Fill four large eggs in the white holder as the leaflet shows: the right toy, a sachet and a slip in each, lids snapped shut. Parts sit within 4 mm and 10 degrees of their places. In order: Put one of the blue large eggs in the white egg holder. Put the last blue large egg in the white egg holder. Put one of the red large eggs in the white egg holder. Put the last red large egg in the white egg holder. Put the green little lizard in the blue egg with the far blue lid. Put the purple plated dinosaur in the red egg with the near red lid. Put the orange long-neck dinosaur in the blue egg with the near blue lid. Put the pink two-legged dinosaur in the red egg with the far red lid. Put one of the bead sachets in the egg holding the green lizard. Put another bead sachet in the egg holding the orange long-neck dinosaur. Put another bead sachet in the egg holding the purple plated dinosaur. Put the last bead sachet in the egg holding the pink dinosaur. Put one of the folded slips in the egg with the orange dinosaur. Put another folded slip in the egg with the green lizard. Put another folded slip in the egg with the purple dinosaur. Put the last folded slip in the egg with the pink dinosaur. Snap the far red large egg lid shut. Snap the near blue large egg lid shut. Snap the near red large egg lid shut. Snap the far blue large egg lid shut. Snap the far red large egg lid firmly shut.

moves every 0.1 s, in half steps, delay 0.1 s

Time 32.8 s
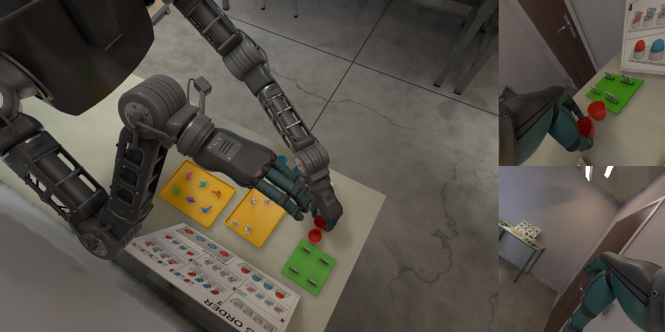C563 R504618301542587474574450454096t515488623i521606624m504606625r487607622e417662300 L537741324495599489445507583023t516480625i515428626m506456575r490460567e486674428

Lt500492499i501508499m500500497r500500497
Lm500500497r500500497
Lm500500497r500500497
Lm500500497r500500497
hold
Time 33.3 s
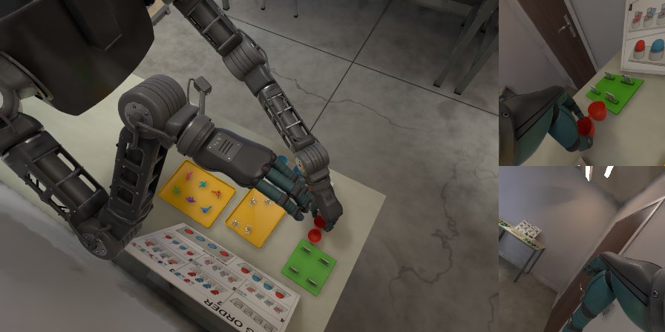C563 R504618301542587474574450454096t515488623i521606624m504606625r487607622e417662300 L537741324495599489445506583022t515479625i515429626m507456569r490460561e486674428

L500498500m500500497r500499498
L500494500
L500488500
L500482500
L498472504
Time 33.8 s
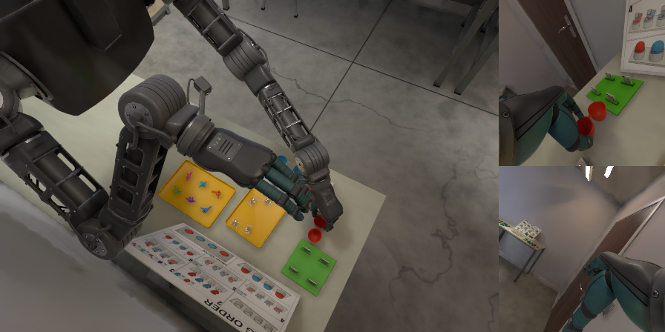C563 R504618301542587474574450454096t515488623i521606624m504606625r487607622e417662300 L537739324495599489445506583022t515479625i515429626m507456566r490459559e486674429

L494462508
L485452519502502500500
L474446534
L458448559504504498500
L445454579506504498500
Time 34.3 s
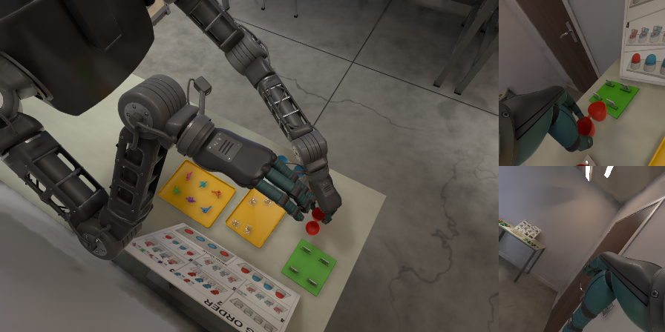C563 R504618301542587474574450454096t515488623i521606624m504606625r487607622e417662300 L534728328495599490446506584022t515479625i515428626m507456566r490459559e487676437

L434468594506504498500e491512606
L427478600506506498500
L423488605506506498500
L421496605506506498500
L421500607506506498500
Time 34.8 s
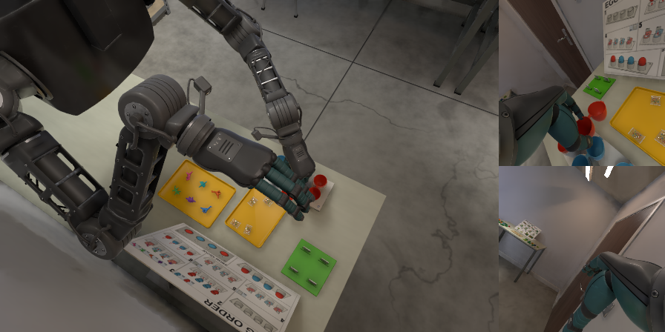C563 R504618301542587474574450454096t515488623i521606624m504606625r487607622e417662300 L517720352498600494449504586022t515479625i515428626m507456566r490459559e483679464

L425502603506506498500
L434506592506504498500
L445508577t501493499i500508498r500499499
L460512554502502500500
L476514535502502500500
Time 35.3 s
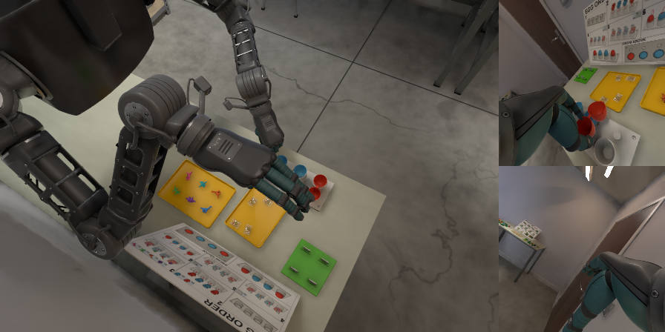C563 R504618301542587474574450454096t515488623i521606624m504606625r487607622e417662300 L499720376500600498452501588022t515479625i515429626m507456566r490459559e475674491

L489510515
hold
hold
hold
L500514500
